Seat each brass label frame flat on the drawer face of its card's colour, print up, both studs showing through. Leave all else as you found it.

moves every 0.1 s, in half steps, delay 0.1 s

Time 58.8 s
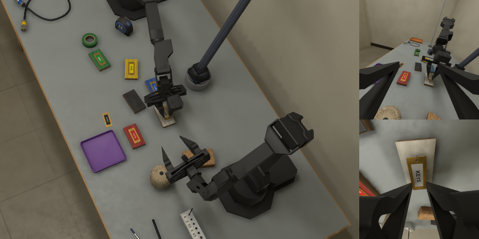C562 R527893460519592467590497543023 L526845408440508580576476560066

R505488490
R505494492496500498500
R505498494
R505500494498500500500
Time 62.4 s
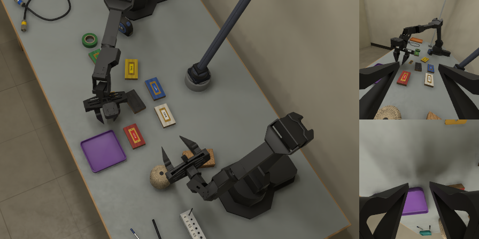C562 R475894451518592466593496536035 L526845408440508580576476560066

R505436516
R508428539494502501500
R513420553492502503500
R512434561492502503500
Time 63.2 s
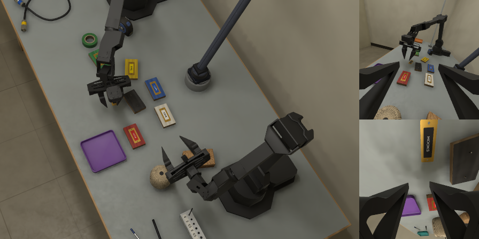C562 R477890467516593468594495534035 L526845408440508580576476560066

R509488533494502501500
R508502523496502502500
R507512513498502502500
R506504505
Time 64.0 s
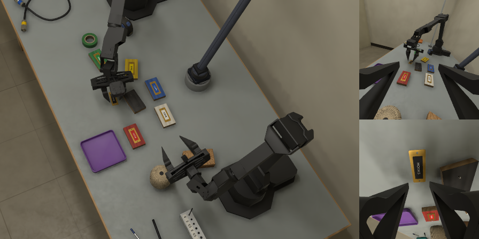C562 R479896475515594469594496533035 L526845408440508580576476560066

R498508502496502500500
R496516502
R496518500
R494516497
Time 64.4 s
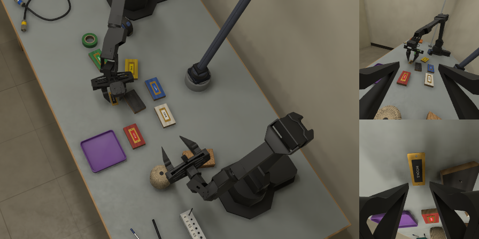C562 R479898475515594468594496533035 L526845408440508580576476560066

R494510497
R496504496
R496502498498500502486
R496504498498500502500
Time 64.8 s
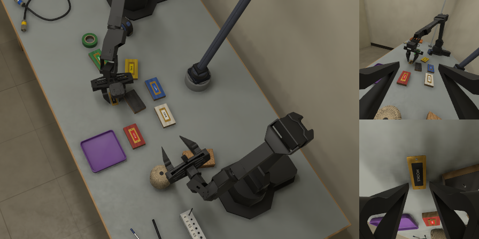C562 R478900475515594468595496532034 L526845408440508580576476560066

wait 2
R504502500500500500495
hold
R500502500
R486498495500500502500
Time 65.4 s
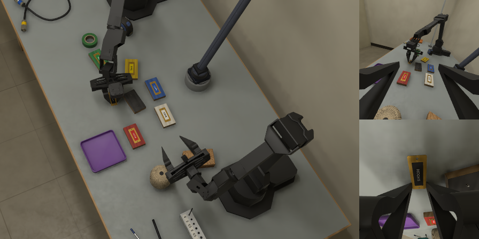C562 R478900475514593467595496531023 L526845408440508580576476560066

R469496491498502502500
R445494487498504502500
R425494485498508502500
R415494484498512500500
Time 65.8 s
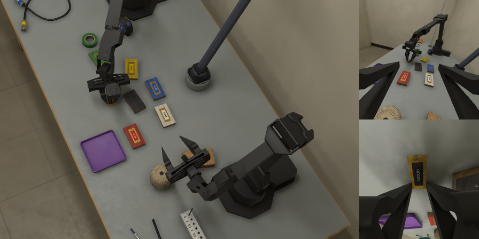C562 R474900474514593467595497531023 L526845408440508580576476560066

R413494486498512500500
R415494486498510500500
R413492486498510500500
R413492486500510500500
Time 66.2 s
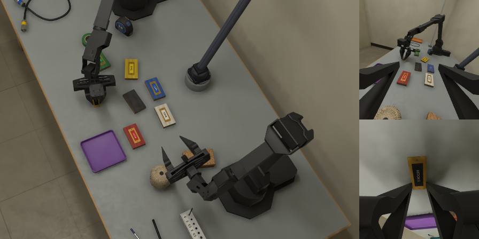C562 R460900472511593465597497524023 L526845408440508580576476560066

R411492486500510502500
R413492486498510502500
R413492486498508502500
R413492486498508502500
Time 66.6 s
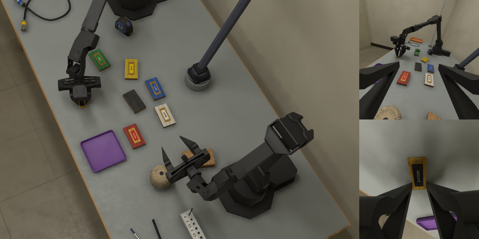C562 R447900471509593465598497519023 L526845408440508580576476560066

R413492486498510502500
R413492486498510502500
R413492486498510502500
R413492488500510502500
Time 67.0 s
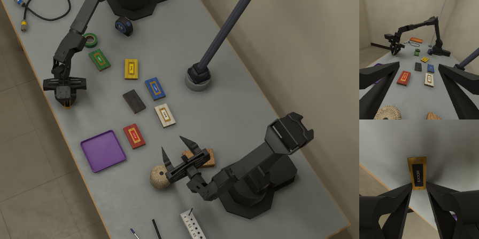C562 R434900469507593464599497513023 L526845408440508580576476560066

R417490488500510502500
R433490490498508502500
R453488492498506500510
R474486494496502496500
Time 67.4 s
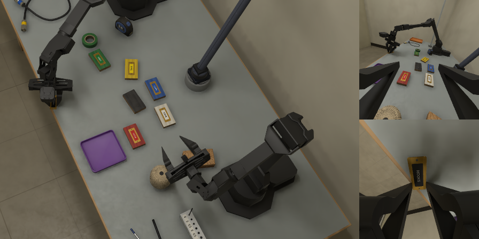C562 R422900468505593464600497508023 L526845408440508580576476560066

R491486493497500492500
hold
R497486494496498496500
R497486494496498500492
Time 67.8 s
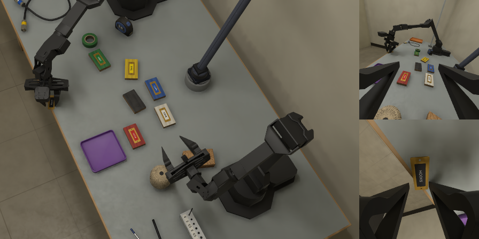C562 R420900467509593464600494507033 L526845408440508580576476560066

hold
hold
hold
hold
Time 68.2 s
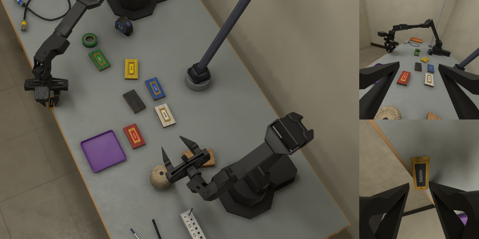C562 R420900467509593464599493508033 L526845408440508580576476560066

R497486494
hold
hold
R495486493498500502496
hold
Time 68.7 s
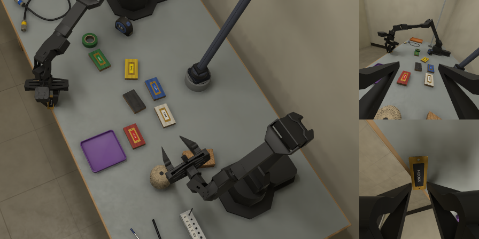C562 R420900467510593464599493508024 L526845408440508580576476560066

R495486493498500496494
R497486494497500488500
R500480496
R506468499494502501500
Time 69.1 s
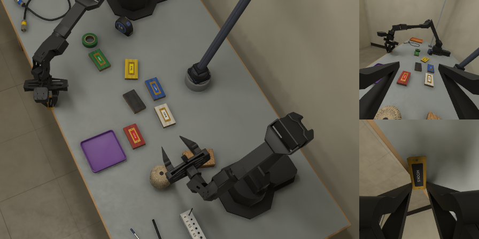C562 R420899467513592464599489509023 L526845408440508580576476560066

R520458504495502516505
R536448505494502520500
R552434503494496518500
R574422499495490510500
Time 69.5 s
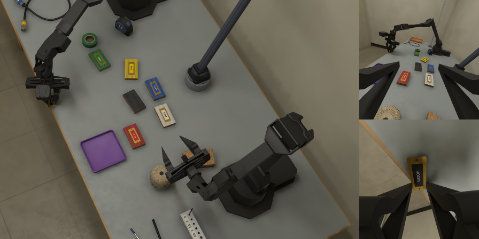C562 R422899470509593465600493506023 L526845408440508580576476560066

R585414498491482507500
R588416500489480505500
R598422501489478505500
R613430498489478505500
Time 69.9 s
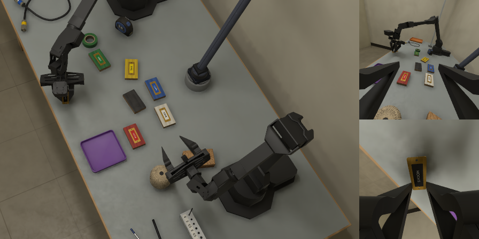C562 R436893471510593466599495516023 L526845408440508580576476560066

R623438497490476503500
R629444498490474503500
R629450500490474503500
R626456502490474503500
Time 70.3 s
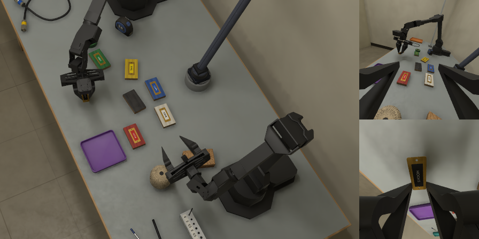C562 R455889472515593467596495529023 L526845408440508580576476560066

R624460501490476501500
R620464501490476501500
R611466498490478501500
R603468497490480501500
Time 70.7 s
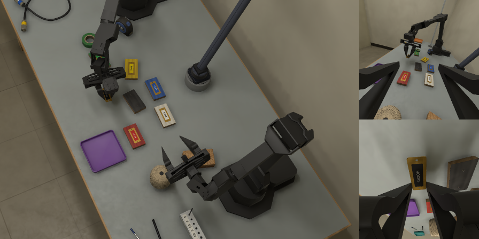C562 R475888473519593468591496542023 L526845408440508580576476560066

R593472496490482501500
R583480498492484499500
R573486497492486499500
R562494498494488499500
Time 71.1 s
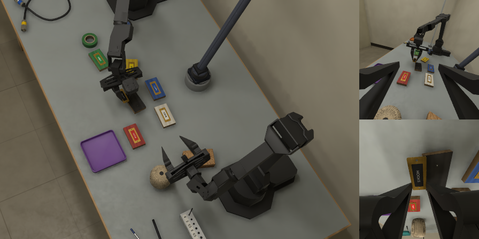C562 R490889473523593470586496551023 L526845408440508580576476560066

R551502497494490499500
R538508498496492500500
R524512496496494500500
R514512497498496500500
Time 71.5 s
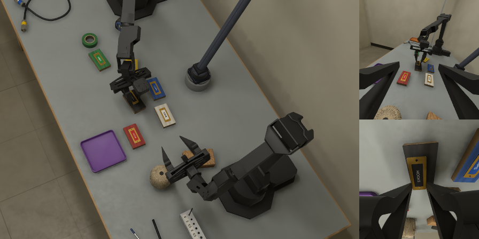C562 R498891474524592470583496556023 L526845408440508580576476560066

R506506497
R504500498500500500500
hold
hold
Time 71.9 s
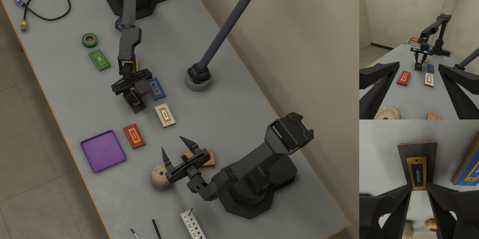C562 R499893474524592471582496557023 L526845408440508580576476560066

hold
R505492490496500498500
R505492484494502495500
R505494484
R503494486
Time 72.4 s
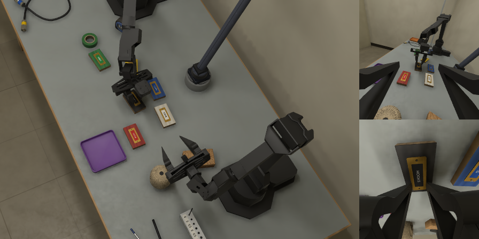C562 R499894474525592471582495556023 L526845408440508580576476560066

R501496488496500500500
R501500492498500500500
hold
hold
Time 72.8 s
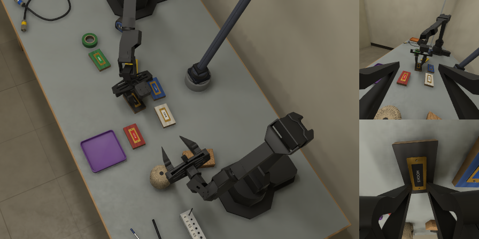C562 R500896473526592471583495556023 L526845408440508580576476560066

hold
R501492492498500500510
R501492492498500500505
hold
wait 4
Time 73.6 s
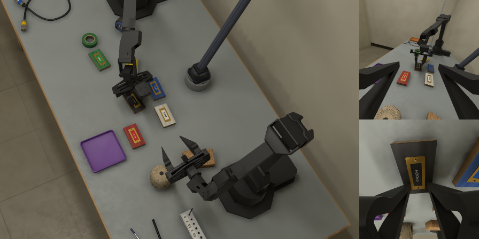C562 R500896473526592471583495556028 L526845408440508580576476560066

hold
R499472490492500499500
R497436486486500501500
R497402486482500500538
R497374488
R496366498488500501500
R495368512
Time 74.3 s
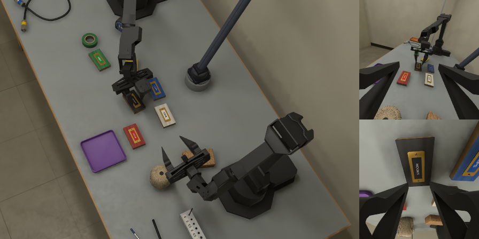C562 R500889473526591468582496557041 L526845408440508580576475560066

R495380532496498500500
R496394548498498500500
R497412558
R496432562500500500500
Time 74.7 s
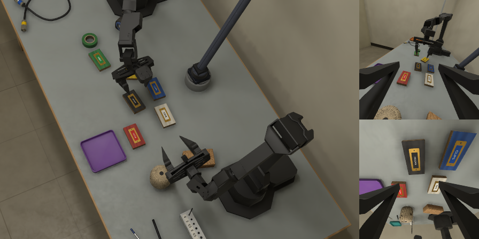C562 R500875477526591469582496557066 L526845408440508580576475560066

R497446550
R497458532
hold
hold
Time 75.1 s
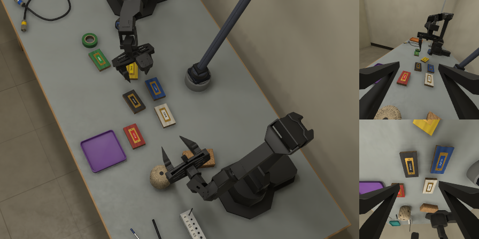C562 R500869486527592472582494558066 L526845408440508580576475560066

hold
hold
hold
hold
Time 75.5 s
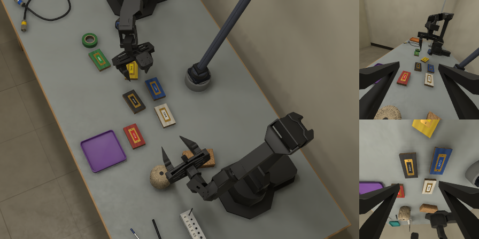C562 R500869486527592472582494558066 L526845408440508580576475560066

hold
hold
hold
hold
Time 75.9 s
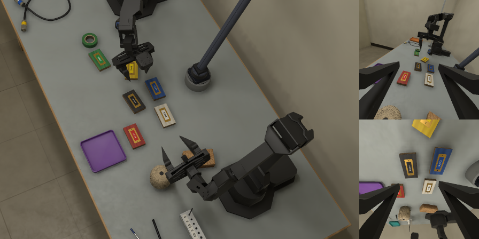C562 R500869486527592472582494558066 L526845408440508580576475560066

done
